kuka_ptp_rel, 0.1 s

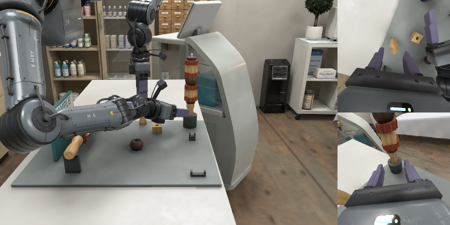R joints 11 42 -63 115 11 -17 -149, 431 -9 91, 67 67 -31, 71 -71 0, 56. L joints 98 15 -113 128 -69 -6 35, 296 56 135, 0 0 -100, 26 -97 0, 54. Torso joints 478. Camera 384 -1022 476, 1 93 -36, 100 -1 0

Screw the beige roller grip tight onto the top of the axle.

L: PTP_REL {A1 -0.92, A2 -0.20, A3 -0.66, A4 -0.58, A5 0.33, A6 -1.04, A7 -0.47}
